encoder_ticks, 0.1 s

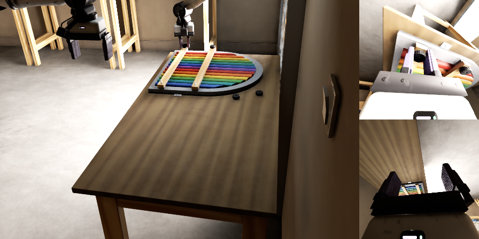R joints 65 7 -85 93 65 -92 84, 442 74 298, 0 0 -100, 0 -100 0, 94. L joints -56 30 -71 86 -57 -55 121, -341 159 57, 0 0 -100, -23 97 0, 25. Torso joints 618. Base. Camera 1387 594 669, -83 -23 -50, -24 97 -6
2788,2125,1077,3101,2791,996,3006,94,1411,2390,1242,3030,1400,1418,3427,25,618,0,0,2048

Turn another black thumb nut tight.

2787,2125,1076,3100,2790,998,3006,94,1464,2402,1159,3027,1431,1374,3168,16,620,0,0,2048
